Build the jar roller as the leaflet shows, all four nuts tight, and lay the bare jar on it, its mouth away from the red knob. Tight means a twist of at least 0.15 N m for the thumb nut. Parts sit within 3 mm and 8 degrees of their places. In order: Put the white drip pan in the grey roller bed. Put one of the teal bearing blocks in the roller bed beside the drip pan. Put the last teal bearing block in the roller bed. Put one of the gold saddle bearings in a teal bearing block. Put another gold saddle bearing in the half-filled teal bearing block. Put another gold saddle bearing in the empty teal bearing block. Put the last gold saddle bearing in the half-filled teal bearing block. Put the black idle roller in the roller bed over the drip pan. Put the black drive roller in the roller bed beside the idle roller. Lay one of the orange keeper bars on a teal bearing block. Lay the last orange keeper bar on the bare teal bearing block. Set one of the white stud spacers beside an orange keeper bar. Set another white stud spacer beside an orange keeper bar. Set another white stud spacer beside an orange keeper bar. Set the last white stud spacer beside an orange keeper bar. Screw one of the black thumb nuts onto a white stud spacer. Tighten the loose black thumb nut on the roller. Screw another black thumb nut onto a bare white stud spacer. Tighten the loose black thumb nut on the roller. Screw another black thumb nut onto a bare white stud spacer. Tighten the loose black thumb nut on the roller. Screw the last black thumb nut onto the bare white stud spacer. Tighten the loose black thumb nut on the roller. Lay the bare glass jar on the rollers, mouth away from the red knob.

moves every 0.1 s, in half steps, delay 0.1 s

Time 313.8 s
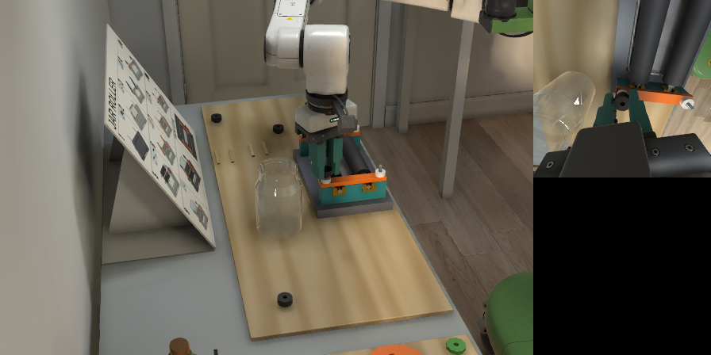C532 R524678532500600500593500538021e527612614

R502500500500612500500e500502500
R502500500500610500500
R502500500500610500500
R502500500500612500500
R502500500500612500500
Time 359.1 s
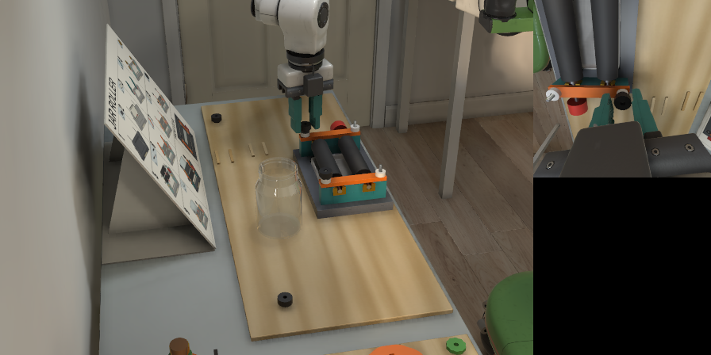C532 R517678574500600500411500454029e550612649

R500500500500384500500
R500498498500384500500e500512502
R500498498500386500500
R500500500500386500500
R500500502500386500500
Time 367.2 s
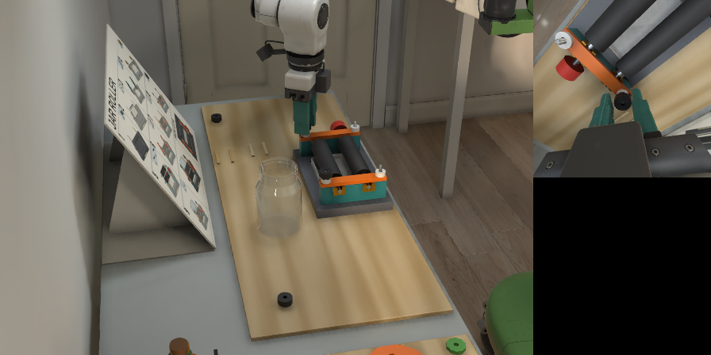C532 R517678574500600500474500404029e550613649

R502500498500384500500
R500500500500386500500
R500498500500386500500
R500498500500386500500
R500500500500384500500e500512500
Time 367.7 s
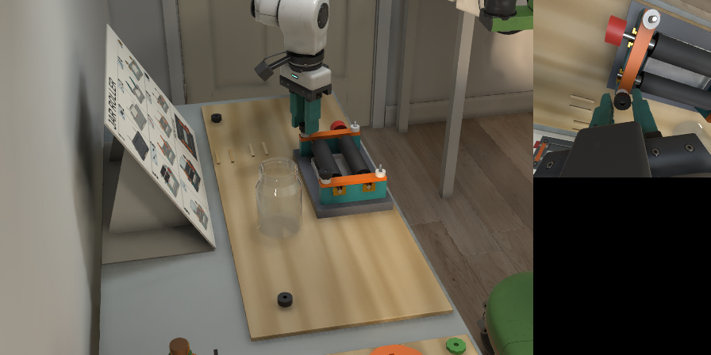C532 R517678574500600500569500428029e550614649

R500500500500384500500
R500500500500386500500
R502498500500386500500
R502500500500386498500
R500500500500386498500
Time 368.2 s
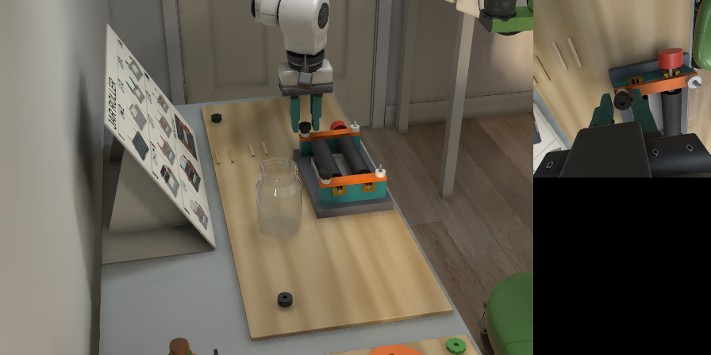C532 R517678574500600500597500523029e550615649

R500500500500386500500
R500500500500384500500
R500500500500384500500
R500498500500386500500e500510500
R500498500500386500500
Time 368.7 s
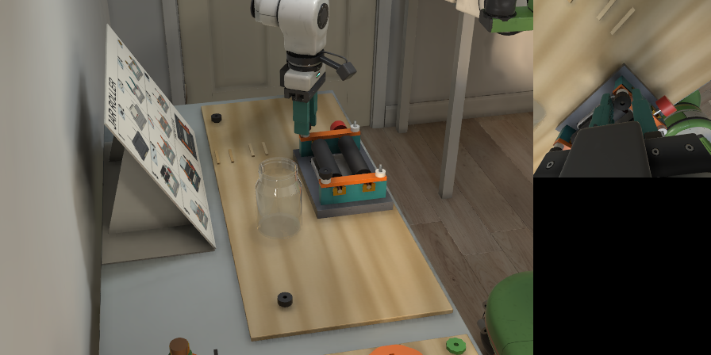C532 R517678573500600500530500596029e550615649

R500500500500386500500
R500500500500386500500
R502500500500392500500
R502500500500430500500
hold
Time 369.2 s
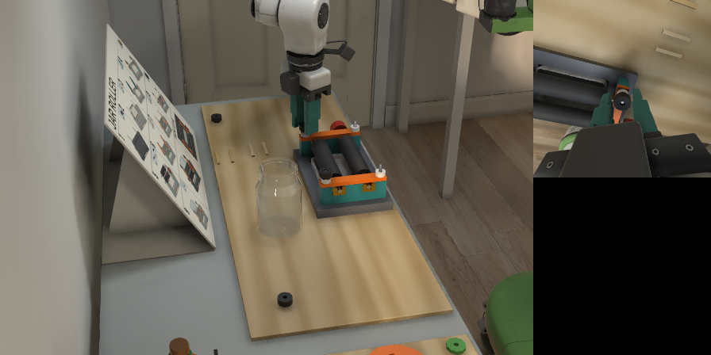C532 R517678574500600500435500576029e550616649

R500498500500496500500
R500498500500500500485
hold
hold
hold
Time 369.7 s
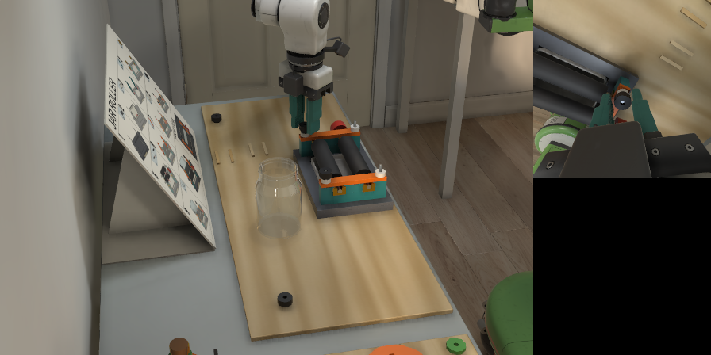C532 R517678574500600500426500567027e550616649

hold
hold
R500500500500508500500
R500500500500546500492
R500500500500588500500
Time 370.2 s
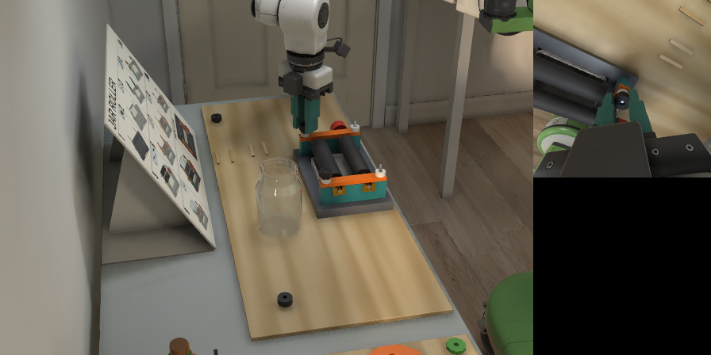C532 R517678574500600500430500571021e550616649

R500500500500610500500
R500500500500614500500
R500500500500614500500e500502500
R500500500500614500500
R500500500500614500500
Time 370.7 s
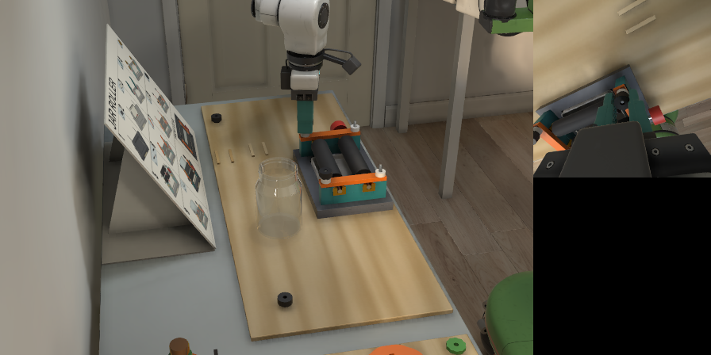C532 R517678573500600500520500598021e550615649

R500500500500616500500
R500500500500616500500e498504498
R500500500500616500500
R500500500500614500500
R500500500500614500500
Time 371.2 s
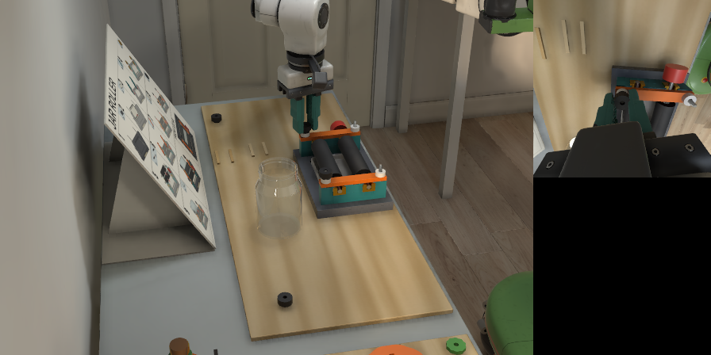C532 R517678573500600500595500532021e550616649

R500500500500614500500
R502500500500616500500
R502500500500616500500
R502500500500614500500
R502500500500614500500e500504500
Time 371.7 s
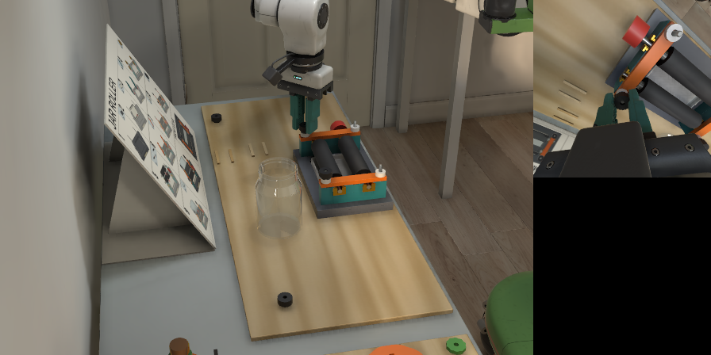C532 R517678573500600500576500435021e550614649

R502500500500614500500
R502500500500616500500
R502500500500616500500
R502500500500614500500
R502500500500614500500
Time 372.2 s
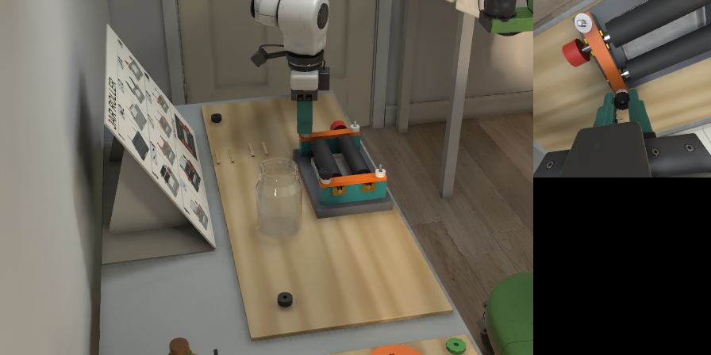C532 R517678574500600500483500401021e550614649

R502500500500614500500
R502500498500614500500
R502500498500616500500e498504498
R502500498500616500500
R502500498500614500500
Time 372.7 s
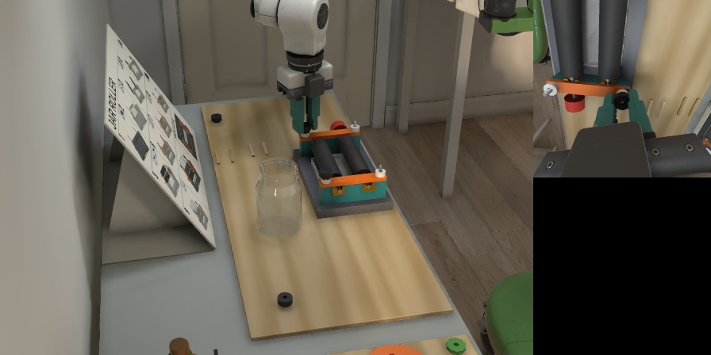C532 R517678574500600500407500464021e550613649

R502500498500606500500
R500500498500570500500
hold
hold
hold
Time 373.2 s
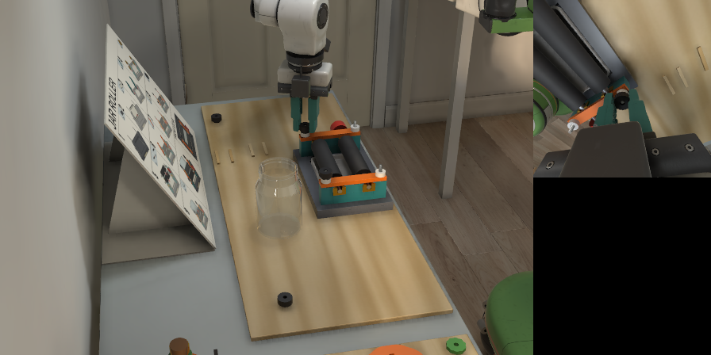C532 R517678574500600500403500525021e550612649

R500500498500500500510
R500500498500500500508
hold
hold
R500500500500498502500
hold
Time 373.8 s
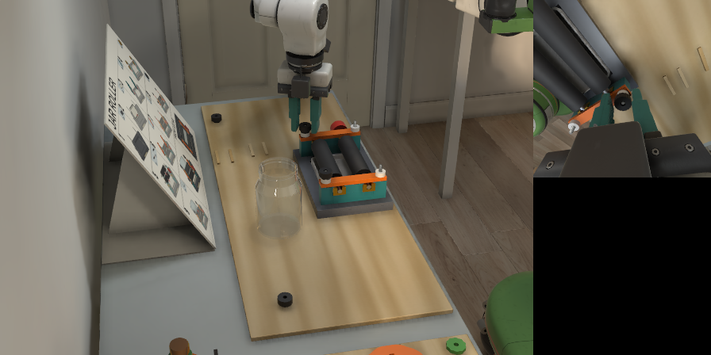C532 R517678573500600500403500525029e549612649

R500498500500474500500
R500498500500430500500
R500500500500398500500
R500500500500388500500
R500500500500386500500
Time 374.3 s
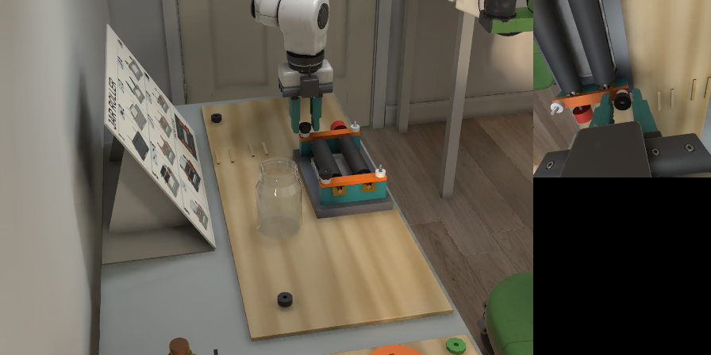C532 R517678573500600500404500473029e550613649

R502498500500386500500e500510500
R502500500500386500500
R500500500500384500500
R500498500500384500500
R500498500500386500500
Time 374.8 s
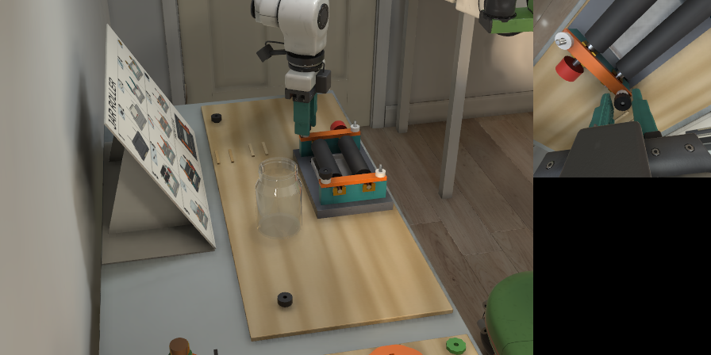C532 R517679574500600500474500403029e550614649

R500500500500386500500
R500500500500384500500
R500500500500384500500
R500498500500386500500
R500498500498386500500
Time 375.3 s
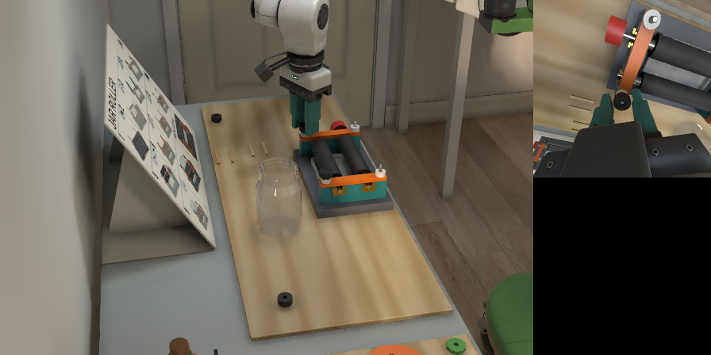C532 R517679573500600500570500428029e550614649

R500498500498386500500e503510505
R500500500500386500500
R500500500500384500500
R500500500500384500500
R500500500500386500500
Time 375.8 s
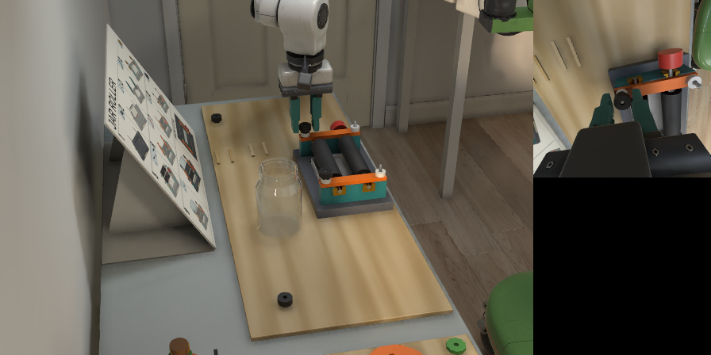C532 R517678573500600500597500524029e550615649

R502500500500386500500
R502500500500386500500
R500498500500386500500e500508500
R500498500500384500500
R500500500500384500500
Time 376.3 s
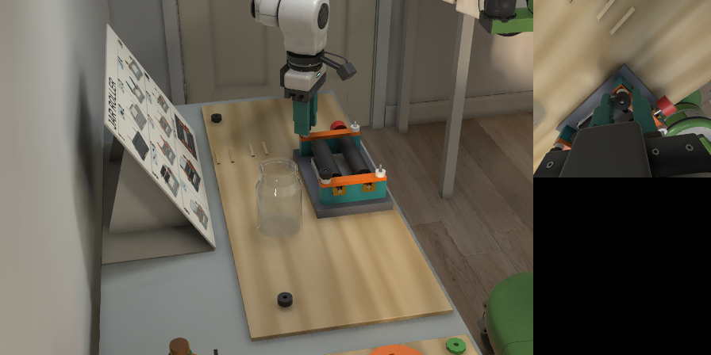C532 R517678573500600500530500595029e550616649

R500500500500386500500
R500500500500386500500
R500500500500384500500
R500500500500410500500
R500500500500454500500
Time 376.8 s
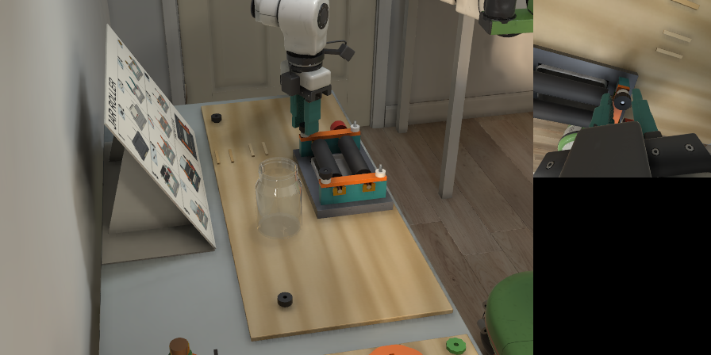C532 R517678574500600500434500575029e550616649

hold
hold
R500498500500500500485
hold
hold
hold
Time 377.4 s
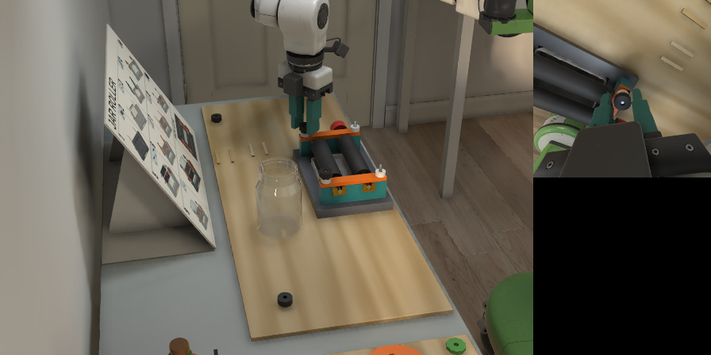C532 R517678573500600500426500567026e550616649

hold
hold
R502500500500526500500
R502500500500570500500
R502500500500602500500
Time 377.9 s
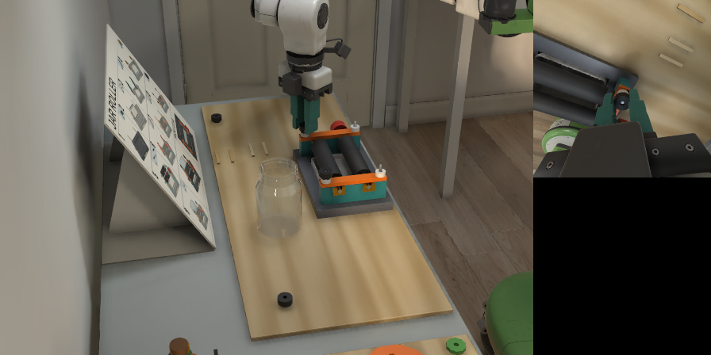C532 R517678573500600500435500576022e550616649

R502500500500614500500e500506500
R502500500500614500500
R502500500500614500500
R502500500500616500500
R502500500500616500500
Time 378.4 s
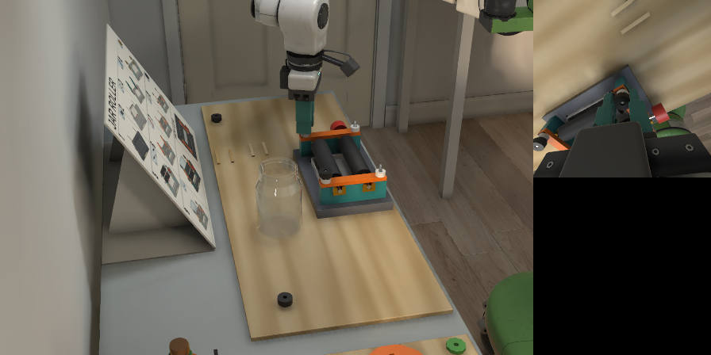C532 R517678574500600500530500595022e550616649

R502500500500614500500
R502500500500614500500
R500500500500616500500
R500500500500616500500
R500500500500614500500
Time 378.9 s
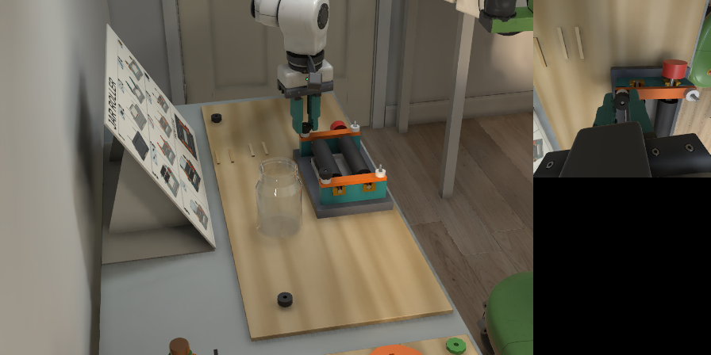C532 R517678574500600500597500522022e550615649

R500500500500614500500
R500500500500614500500e500504500
R500500500500616500500
R500500500500616500500
R500500500500614500500
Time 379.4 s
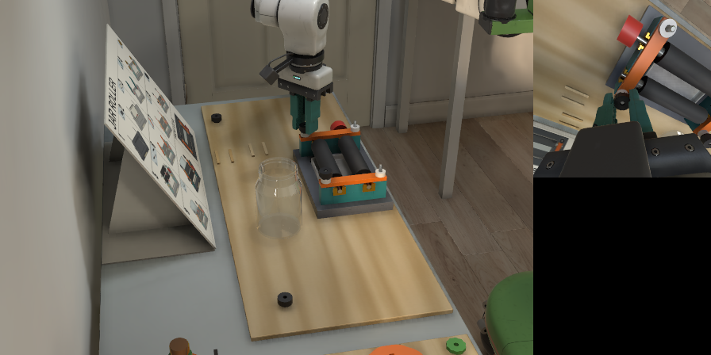C532 R517678574500600500569500428022e550615649

R500500500500614500500
R500500500500616500500e500502500
R500500500500616500500
R500500500500614500500
R500500500500614500500
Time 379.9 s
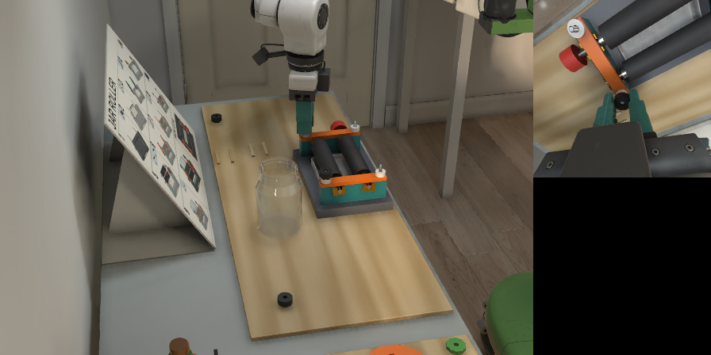C532 R517679574500600500473500404022e550614649

R500500500500614500500
R500500500500616500500e500502500
R500500500500616500500
R500500500500614500500
R500500500500614500500
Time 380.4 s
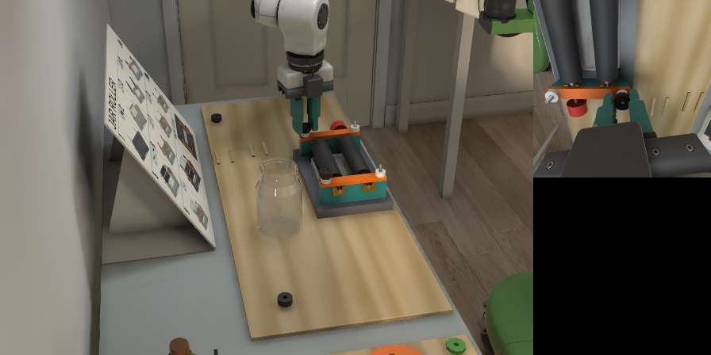C532 R517679573500600500404500474022e550614649

R500500500500590500500
R500500500500546500500
R500500500500514500500
hold
hold
